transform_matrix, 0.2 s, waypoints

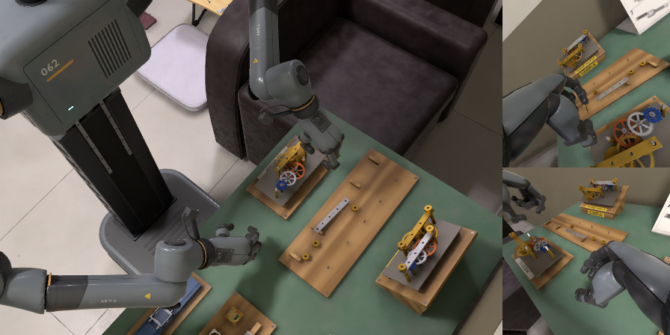R 441 19 63, -39 55 -74, 90 41 -16, 30, tips 17 23 123, 26 70 125, 6 70 125, -15 71 121. L 482 264 116, 2 -3 -100, -100 -2 -2, 16, tips 17 -23 108, 26 -67 109, 6 -44 75, -13 -40 66. Base. Camera 793 -230 1158, -35 32 -88, 75 66 -7
right matrix: -0.215 0.895 -0.390 0.441 0.725 0.414 0.551 0.019 0.655 -0.164 -0.738 0.063; gripper: 0.030; thumb: 0.017 0.023 0.123; index: 0.026 0.070 0.125; middle: 0.006 0.070 0.125; ring: -0.015 0.071 0.121
left matrix: 0.021 -1.000 0.022 0.482 -0.999 -0.022 -0.029 0.264 0.030 -0.022 -0.999 0.116; gripper: 0.016; thumb: 0.017 -0.023 0.108; index: 0.026 -0.067 0.109; middle: 0.006 -0.044 0.075; ring: -0.013 -0.040 0.066
base: 0.000 0.000 0.000

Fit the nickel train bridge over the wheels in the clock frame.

right matrix: -0.215 0.898 -0.383 0.440 0.733 0.408 0.544 0.020 0.645 -0.164 -0.746 0.063; index: 0.026 0.069 0.125; ring: -0.015 0.070 0.121
left matrix: 0.045 -0.999 0.017 0.536 -0.998 -0.046 -0.045 0.235 0.046 -0.015 -0.999 0.088; gripper: 0.010; thumb: 0.017 -0.025 0.107; index: 0.026 -0.064 0.108
base: 0.000 0.000 -0.001
